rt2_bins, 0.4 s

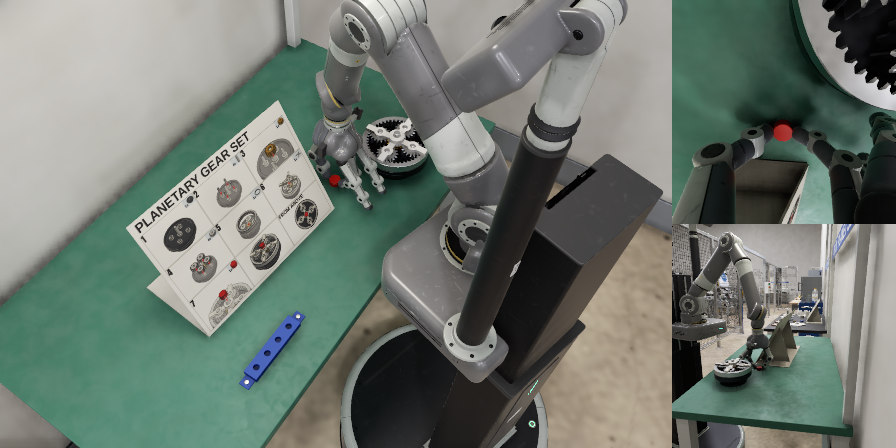R 480 0 25, -1 5 -100, -97 -25 0, 24, tips 0 -26 176, 30 113 166, 0 21 178, -30 114 166. Base. Camera -269 623 1199, 45 -37 -82, -65 -76 -1

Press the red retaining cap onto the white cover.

0 128 127 166 128 128 128 240 128 128 128 128 121 132 128 128 128 128 121 132 128 128 128
